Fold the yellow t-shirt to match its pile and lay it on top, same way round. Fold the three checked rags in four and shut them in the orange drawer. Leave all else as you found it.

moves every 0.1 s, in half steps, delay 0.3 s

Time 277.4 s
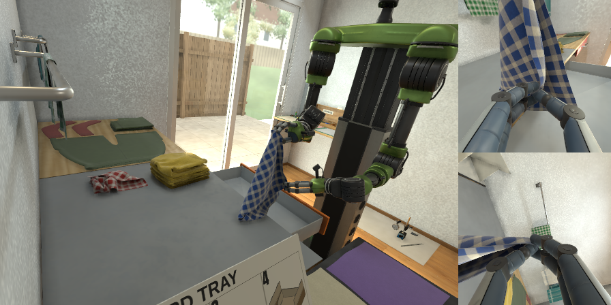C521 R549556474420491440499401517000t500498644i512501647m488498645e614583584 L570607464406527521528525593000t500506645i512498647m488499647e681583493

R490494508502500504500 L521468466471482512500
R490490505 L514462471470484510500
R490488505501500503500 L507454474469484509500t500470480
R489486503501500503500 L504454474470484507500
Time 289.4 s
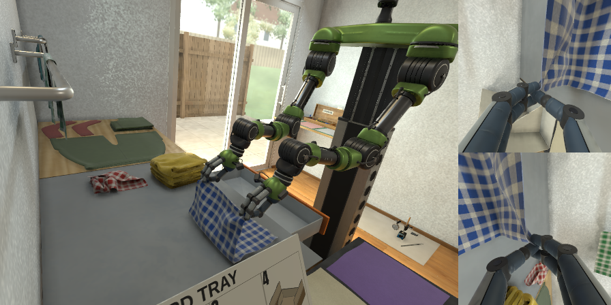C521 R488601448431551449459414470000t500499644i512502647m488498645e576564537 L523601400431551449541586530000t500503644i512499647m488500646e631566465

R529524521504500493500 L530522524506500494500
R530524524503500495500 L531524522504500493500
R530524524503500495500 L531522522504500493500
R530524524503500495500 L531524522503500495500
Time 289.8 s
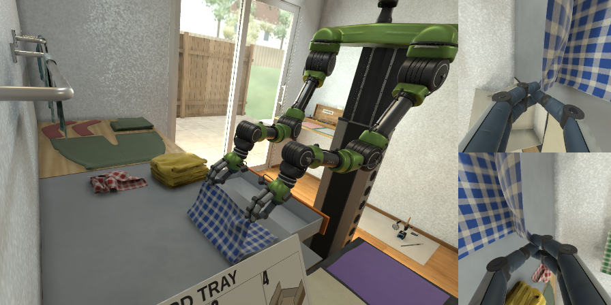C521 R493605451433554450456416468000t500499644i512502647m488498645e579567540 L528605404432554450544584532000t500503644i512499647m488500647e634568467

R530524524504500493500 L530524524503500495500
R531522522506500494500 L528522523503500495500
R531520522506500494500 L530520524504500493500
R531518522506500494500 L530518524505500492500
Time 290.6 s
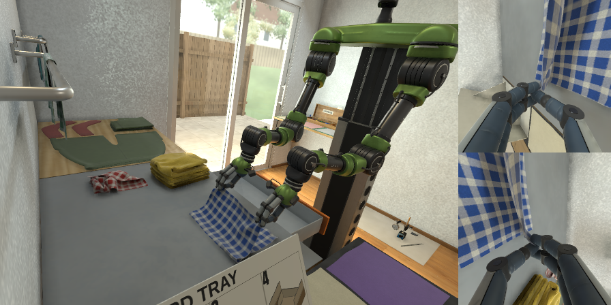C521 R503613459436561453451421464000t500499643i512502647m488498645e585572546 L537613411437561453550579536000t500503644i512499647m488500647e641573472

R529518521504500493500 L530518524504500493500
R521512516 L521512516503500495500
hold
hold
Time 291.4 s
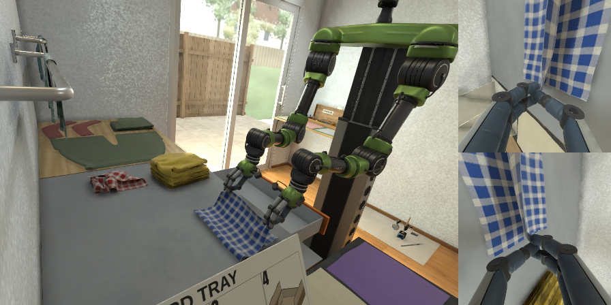C521 R510618464440567456446426461000t500499643i512502647m488498645e588574549 L544618416440567456554574540000t500503644i512499647m488500647e645575474

R480478487498498503500 L480476487497500505500
R470468481497500505500 L470468481496500507500
R465468480496500507500 L468466480494500506500
R466466479496500507500 L466466479494500506500
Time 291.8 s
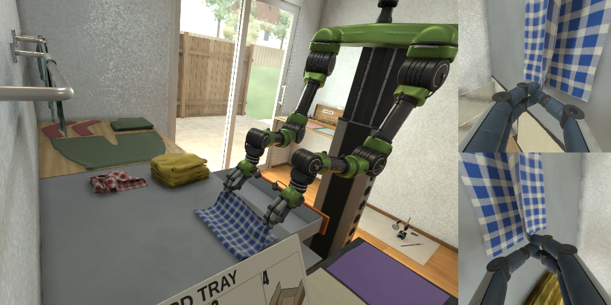C521 R508617463440566455447425461000t500499643i512502647m488498645e587573548 L543617415440566455553575539000t500503644i512499647m488500647e644574473

R467466481496500507500 L468466480494500506500
R468464480495500508500 L468466480495500508500
R467466481495500508500 L468464480495500508500
R468466480496500507500 L468466480496500507500
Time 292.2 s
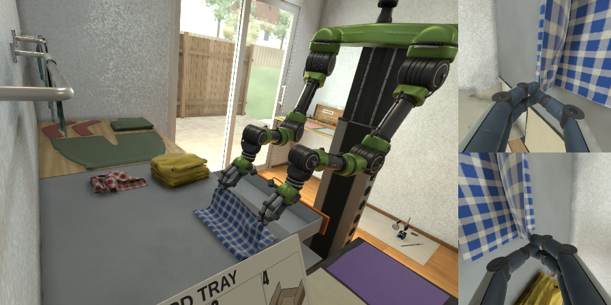C521 R502612459438563454449422463000t500499643i512502647m488498645e583571545 L537612412437563454551578537000t500503644i512499647m488500647e640572471

R466466479496500507500 L466466479496500507500
R468470480496500507500 L468470480496500507500
R469476478496500507500 L469474478494500506500
R469480478 L469478478495500504500
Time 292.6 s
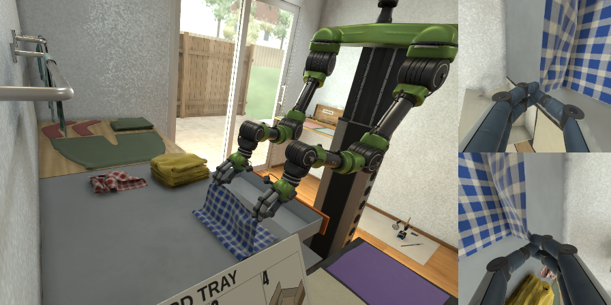C521 R496606455435559452453419465000t500499643i512502647m488498645e580568542 L531606408435559452547581535000t500503644i512499647m488500647e636569469

R469480478497500505500 L470480476495500504500
R469480478497500505500 L470482476497500505500
R470480476496500507500 L470482476497500505500
R470480476 L469480478497500505500
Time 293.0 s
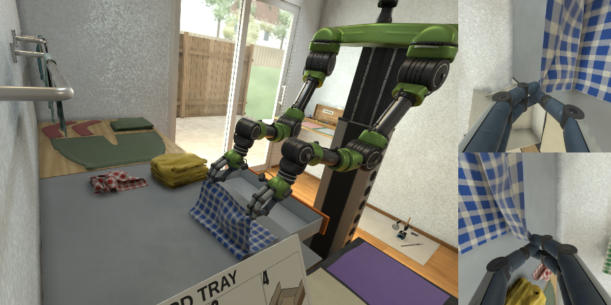C521 R491602451433556451455417466000t500499643i512502647m488498645e577565538 L526602404433556450545583533000t500503644i512499647m488500647e631566466

R470480476495500504500 L469478478497500505500
R469480478495500504500 L469480478497500505500
R469482478 L469482478497500505500
R474494481 L474494481
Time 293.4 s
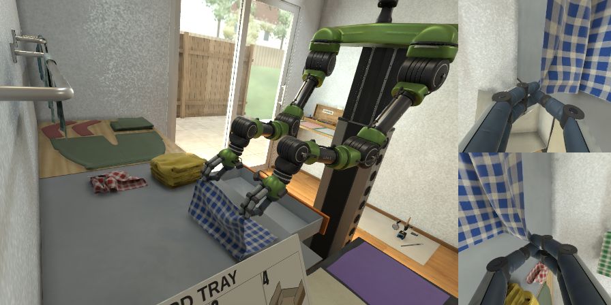C521 R485599447432553450458415468000t500499643i512502647m488498645e573561535 L520599400432553449542585531000t500503644i512499647m488500647e627563464

R479506484500498500500 L479508484500500500500
R484518488504498498500 L482518487502500497500
R485520490504500498500 L486522489503500495500
R498522499503500495500 L498522499503500495500
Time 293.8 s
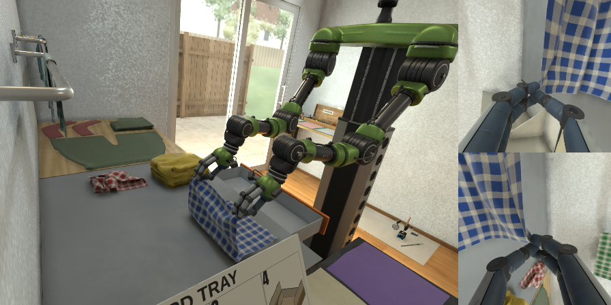C521 R480598443431551449459414469000t500499643i512502647m488498645e569557531 L515598396431551449541586530000t500503644i512499647m488500647e623558461

R511524509503500495500 L514524509503500495500
R523524517503500495500 L523522517503500495500
R525522520503500495500 L526522519503502495500
R528524523503500495500 L528524523503500495500
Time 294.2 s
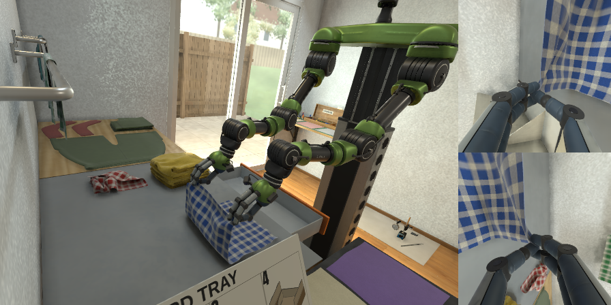C521 R479603442432554450457416467000t500499643i512502647m488498645e567554529 L514603395432554450543584532000t500503644i512499647m488500647e620556459

R530524524503500495500 L530524524503500495500
R533526526505500496500 L533524526503500495500
R535526527505500496500 L535524527503500495500
R535524527503500495500 L535524527505500496500
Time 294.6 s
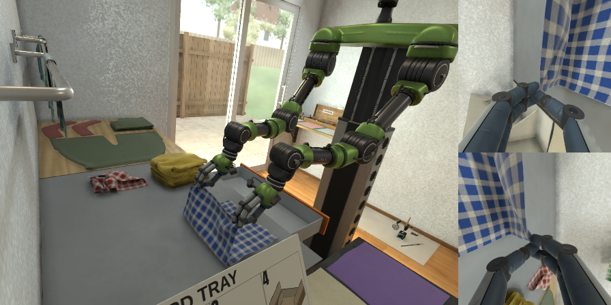C521 R483607446434557451454418466000t500499643i512502647m488498645e570558532 L518607398434557451546582534000t500503644i512499647m488500647e623559461

R536524525503500495500 L535526527505500496500
R536524525503500495500 L533524526503500495500
R533524526503500495500 L533524526503500495500
R533524526503500495500 L533524526503500495500
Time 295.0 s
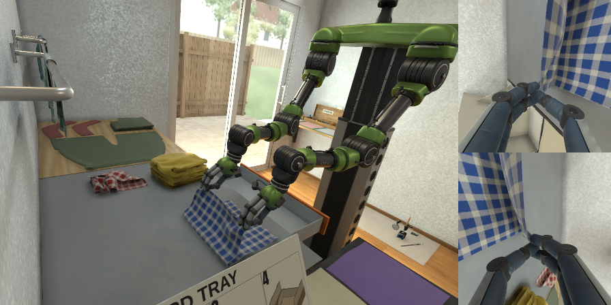C521 R489611450436560452452420464000t500499643i512502647m488498645e574562536 L524611403436560452548580536000t500503644i512499647m488500647e628563464

R533524526503500495500 L533524526
R533524526505500496500 L533524526503500495500
R532522525505500496500 L533522523503500495500
R532524525505500496500 L533524523503500495500
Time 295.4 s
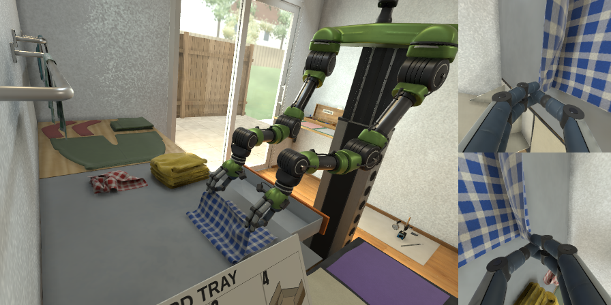C521 R494616454438563454450422463000t500499643i512502647m488498645e577566539 L529616407437562453550578537000t500503644i512499647m488500647e632567467

R530522524503500495500 L531522522503500495500
R530524524503500495500 L532524525503500495500
R530522524503500495500 L530522524503500495500
R533522523503500495500 L532522525505500496500
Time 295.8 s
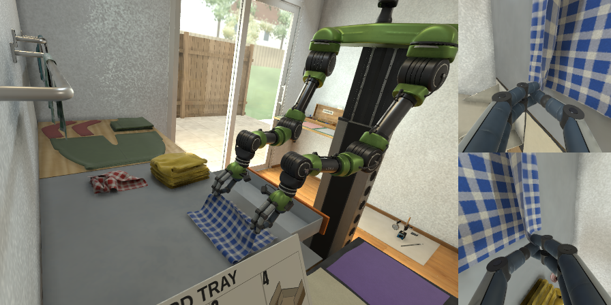C521 R500620458439565455448424461000t500499643i512502647m488498645e581569542 L535620410439565455552576538000t500503644i512499647m488500647e636570469

R533522523503500495500 L531522522505500496500
R533522523503500495500 L531522522503500495500
R530522524503500495500 L533522523503500495500
R530522524503500495500 L532522525503500495500
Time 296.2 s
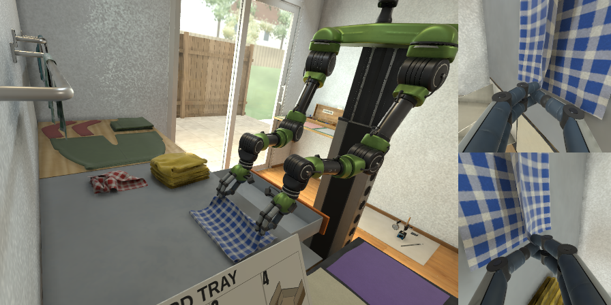C521 R505624462441568456446427459000t500499643i512502647m488498645e584571545 L540624414441568456554574540000t500503643i512499647m488500647e640572471

R530520524503500495500 L531520522503500495500
R523514517 L521514516
hold
hold
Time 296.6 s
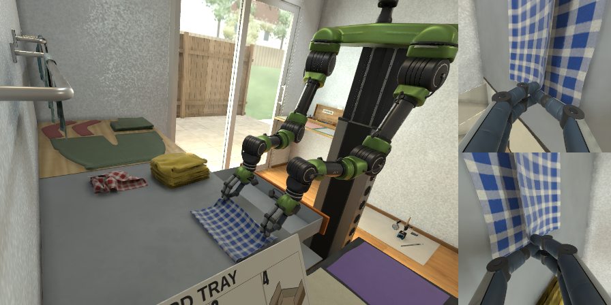C521 R510628465443570458444429458000t500499643i512502647m488498645e587574548 L545628418443570458556571542000t500503643i512499647m488500647e644575474

L502498501
hold
hold
hold
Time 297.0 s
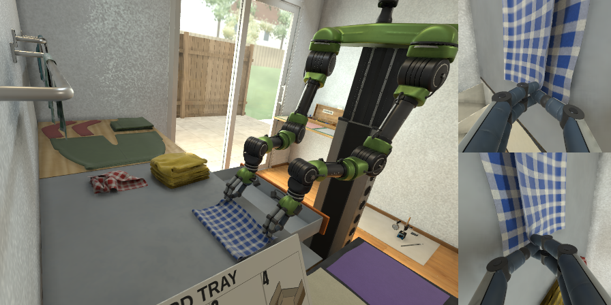C521 R511629466444571458443430458000t500499643i512502647m488498645e588574549 L546629419443571458557571542000t500503643i512499647m488500647e645575474

hold
R503496502
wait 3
R506502506499500502500 L507500507499500502500
R509504508498500503500 L511502509498500503500
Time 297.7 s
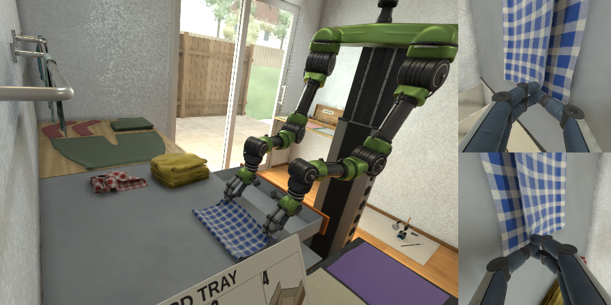C521 R511629466444571458443430458000t500499643i512502647m488498645e588574549 L546629419443571458557571542000t500503643i512499647m488500647e645575474

R509504508 L512502510
hold
R502500504499500502500
hold
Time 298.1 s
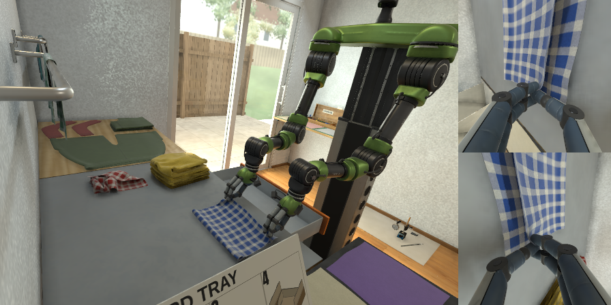C521 R512630467443570458444429458000t500499643i512502647m488498645e589575551 L547629420442570457556572541000t500503643i512499647m488500647e647576475

L500500500
R502498501
Rt500523484i500478486m500483489 Lt500477485i500522487m500521487
Rt500507494i500493493m500498496 Lt500492494i500506494m500505494
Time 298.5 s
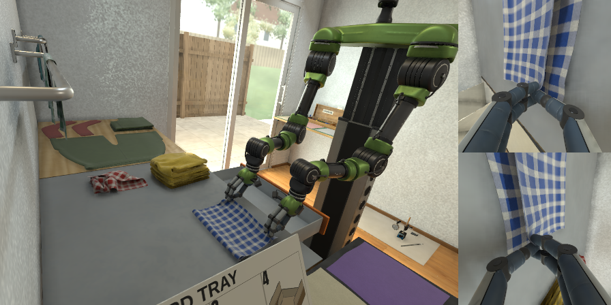C521 R512630467442569457444428459000t500499643i512502647m488498645e589575551 L548630420442570457556572541000t500503643i512499647m488500647e647576476

Rt500488501i500512499m500515501 Lt500511501i500488499m500487499
Rt500480502i500516499m500518501 Lt500518502i500482500m500481500
Rt500476504i500520501m500523503 Lt500521503i500480500m500480501
Rt500477504i500516500m500523503 Lt500515502m500485501
Rt500492501i500506500m500509501 Lt500505501i500495500m500495501
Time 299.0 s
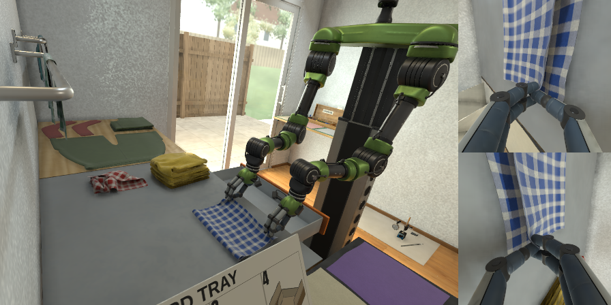C521 R512630468442569457444428459000t500498641i512505645m488501643e590575551 L548630420442570457556572541000t500505642i512494646m488495645e647576476

Rt500501500m500501500 Lt500500501
Ri500498501m500497500 Lt500498500m500502500
Rm500497500
hold
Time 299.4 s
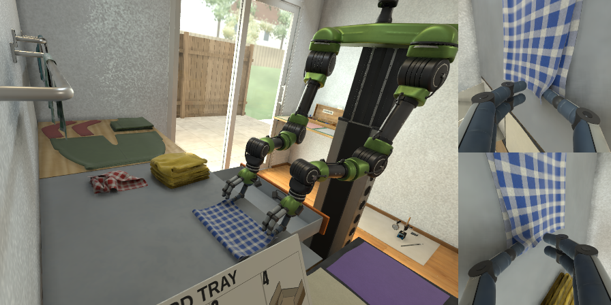C521 R512630467442569457444428459031t500475646i512522646m488523646e589575551 L547630420442570457556572541027t500523645i512479646m488478647e647576475

Ri500499500
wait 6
R511494509 L511494509
R521488516 L521488516
R529484521 L528484523501500503500
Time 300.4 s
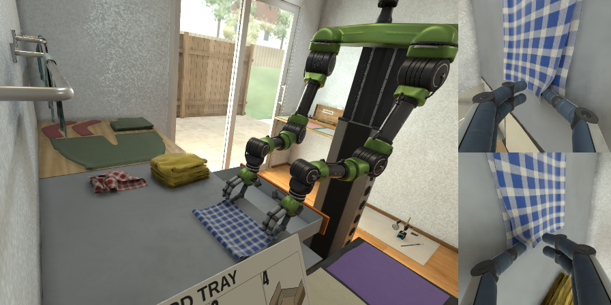C521 R512630467442569457444428459025t500478645i512521647m488520646e590575551 L547630420442570457556572541024t500521645i512479646m488480646e647576475

R531482522 L530482524
R528480520501500498500 L527480521502500501500
R523478517502500497500 L523478517502500497500
R518474513503500495500 L518474513503500495500
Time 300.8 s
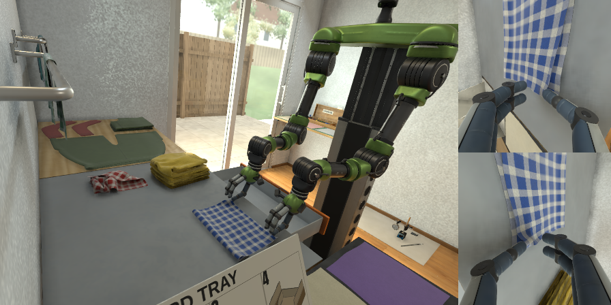C521 R516628470442569457444428459025t500478645i512521647m488520646e593577555 L551628423442569457555572541024t500521645i512479646m488480646e652578478

R516472512503500495500 L516474512503500495500
R516472512503500495500 L516472512503500495500
R518472513503500495500 L518472513503500495500
R518472513503500495500 L518470513503500495500
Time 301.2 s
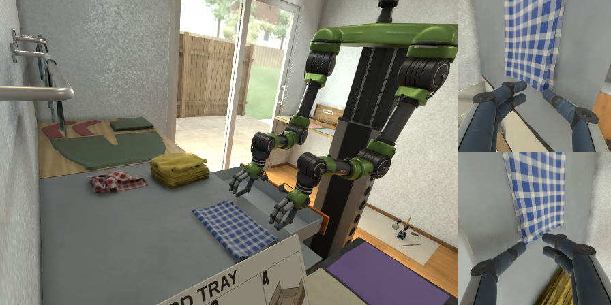C521 R519624472444571458443430458025t500478645i512521647m488520646e594578556 L554624425443571459557570543024t500521645i512479646m488480646e654579479

R516472512 L516472512503500495500
R511480509504500498500 L512480507
hold
L503496502
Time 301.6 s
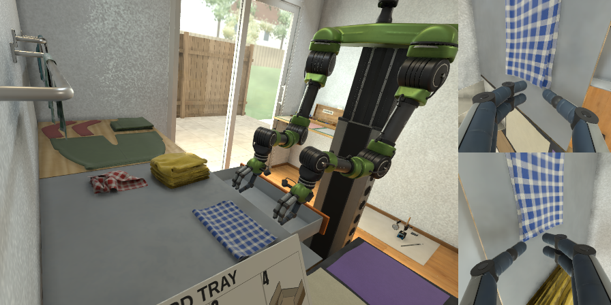C521 R522619475446574459441432456025t500478645i512521647m488520646e595578557 L557619427445573460559568544024t500521645i512479646m488480646e654579479

R502498501
hold
hold
B503500500
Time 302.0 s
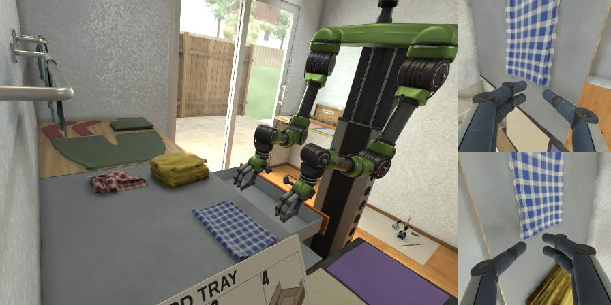C521 R523618475446574460440433455025t500478645i512521647m488520646e595578557 L558618428446574460560567544024t500521645i512479646m488480646e654579479

B512501502
B524502503
B535502505
B544502506
B549503507
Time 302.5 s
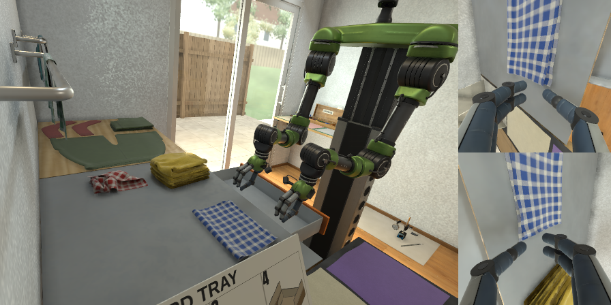C521 R520617472446574460441433455025t500478645i512521647m488520646e591578553 L556617425446574460559568544024t500521645i512479646m488480646e651579476

B549504506
B546503506
B539502505
B529502504
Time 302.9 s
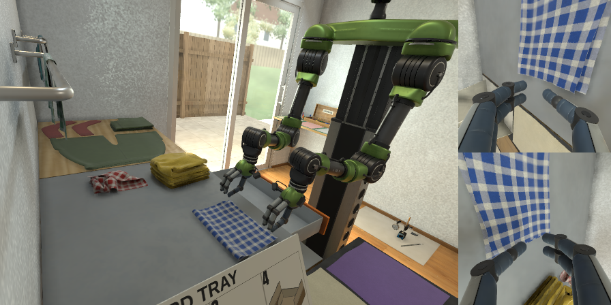C521 R505619456447575459441433454025t500478645i512521647m488520646e576578539 L541619409447574459559567546024t500521645i512479646m488480646e637579463

B516501503
hold
hold
hold
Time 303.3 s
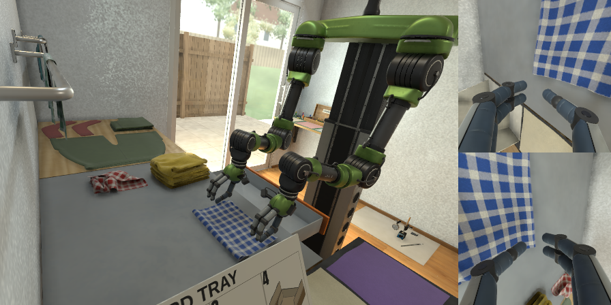C521 R497619445448575459442433453025t500478645i512521647m488520646e567578530 L534619399448574459558567546024t500521645i512479646m488480646e629579455

hold
hold
hold
hold
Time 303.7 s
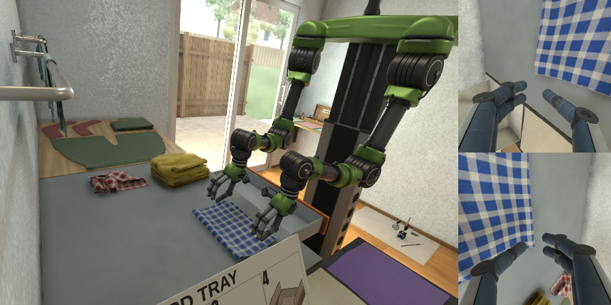C521 R498618446448574458442433453025t500478645i512521647m488520646e566578530 L535618400447574458558567546024t500521645i512479646m488480646e629579455

hold
hold
R497496501498512492500t500492500i500508500m500508500 L504496512507490500500t500508500i500492500m500492500
R489494498496522483500t500485500i500515500m500516500 L504494519517480499500t500515500i500485500m500485500
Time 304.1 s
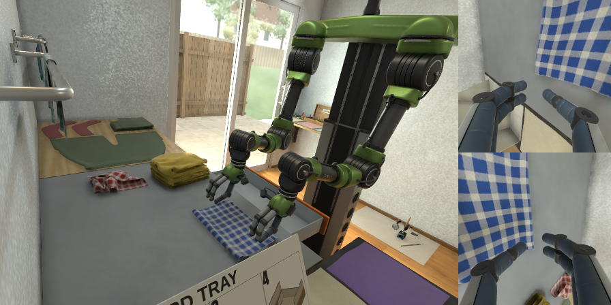C521 R497618446448574458442433453025t500478645i512521647m488520646e566578530 L534618400447574458558567546024t500521645i512479646m488480646e629579455

R484494495496532476500 L507494526523472500500
R483494497495534473500m500510500 L509494527526470500500
R485492498495536473500 L510494530526470500500t500504500i500496500
R487492499495534473500 L511492531526470500500
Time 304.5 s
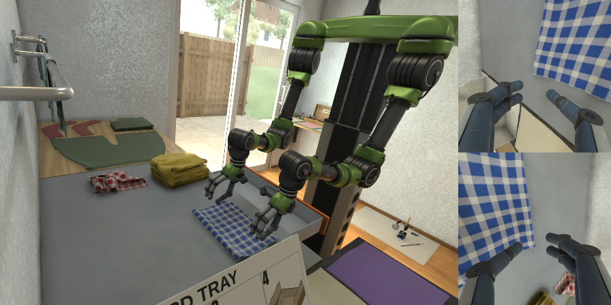C521 R496618445449578462433437460048t500467645i512532647m488532647e564577528 L535618402451577459553563556047t500533645i512468646m488469647e628579455

R487492499495534473500 L511492531526470500500
R485492498494534472500 L510492530526470500500
R485494498493536474500 L508494529526470500500
R485492498494536475500 L510494530526470500500
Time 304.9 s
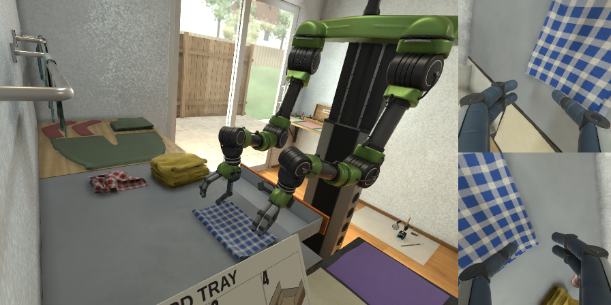C521 R493617445455584470418448477055t500464645i512535647m488535647e558574524 L537617407458583463542554573054t500536645i512465646m488465647e627578454

R487494499495534473500 L511494528526468500500
R485492498495534473500 L511492528526468500500
R484492499495534473500 L511492528526470500500
R486494496494536475500 L510494530526470500500
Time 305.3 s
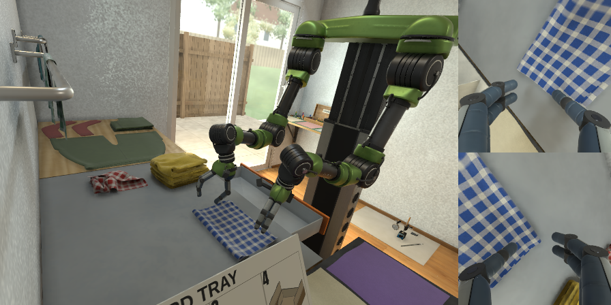C521 R491616444463590476408461497055t500464645i512535647m488535647e553572521 L538616412465588469527541587054t500537645i512465646m488465647e627578454

R495498490496536476500 L506498535524468499500
R507502481498536480500 L502504539521464497500
R515504476501536484500 L498506541517464496500
R517506473502538485500 L497508543515464495500
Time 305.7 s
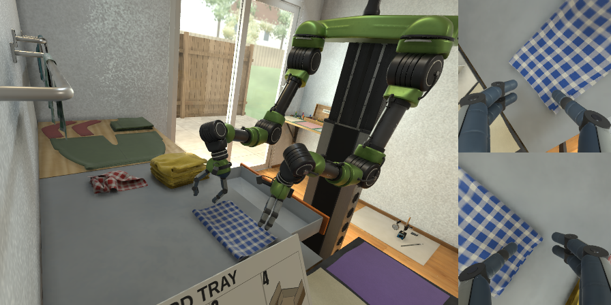C521 R489616444472594480405475518055t500464645i512535647m488535647e548569519 L539615417470592477511528596054t500537645i512465646m488465647e628579454

R517506473502538485500 L497506543515464495500
R519506474502538485500 L497506543517462496500
R517506473501538484500 L497506543517462496500
R517506473501538484500 L497506543515462495500
